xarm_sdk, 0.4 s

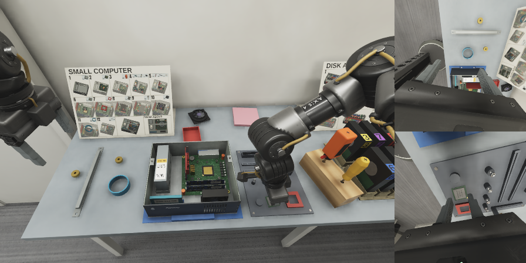R 394 -265 46, 1 -28 -96, 100 3 0, 35. L 430 311 307, 0 0 -100, 97 -23 0, 87. Base. Head -3 47. Camera 130 -4 650, 68 -4 -73, -5 -100 0
right.set_servo_cartesian([393.7, -265.1, 45.8, 179.9, 16.3, 91.5])
right.set_gripper_position(270)
left.set_servo_cartesian([430.3, 310.8, 306.6, 180.0, 0.0, 76.7])
left.set_gripper_position(675)
base.move(0.0, 0.0, 0.0)
head.move(-2.9, 46.9)

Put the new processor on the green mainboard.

right.set_servo_cartesian([394.0, -265.7, 38.1, 180.0, 16.4, 92.0])
left.set_servo_cartesian([430.3, 310.9, 306.4, 180.0, 0.0, 76.7])
head.move(-2.8, 47.0)
